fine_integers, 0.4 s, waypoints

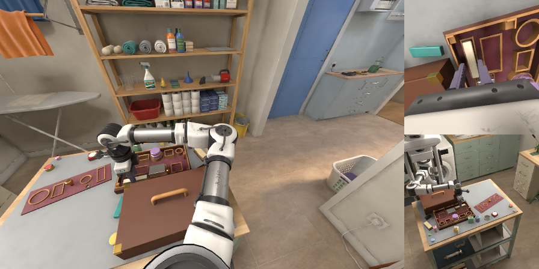R 664 177 66, 0 1 -100, 100 0 0, 28. Base. Camera 253 -22 569, 75 -20 -62, -26 -97 0
66382,17687,6561,-22191,-22199,-98,2787,0,0,0

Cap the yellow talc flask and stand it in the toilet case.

60891,18699,13028,-22599,-21676,-82,3487,0,15,1
